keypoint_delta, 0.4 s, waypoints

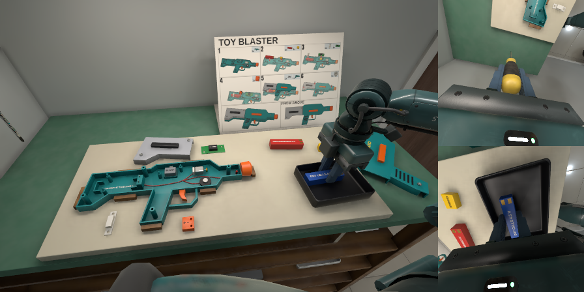R 272 409 338, 0 100 -1, 18 0 -98, 23. L -443 160 354, 0 100 1, 12 1 -99, 29. Base. Head -19 43. Camera 460, 0 68 73, 100 0 0

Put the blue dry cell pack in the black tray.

R500500500497500515503500485 L500499500497500528503500472 B500500500
